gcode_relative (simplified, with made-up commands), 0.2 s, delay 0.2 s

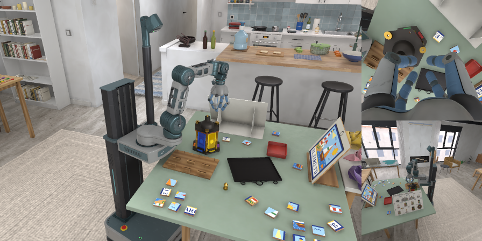R 330 376 1085, 0 0 -100, 99 13 0, 37, tips 0 -28 157, 28 0 157, 0 28 158, -28 0 158. Base. Camera 1039 -1070 1801, -51 73 -45, 82 57 0

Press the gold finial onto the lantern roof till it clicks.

G91 G1 X23.4 Y-35.4 Z-19.1 A-0.1 B-0.1 C-0.9 S37.7
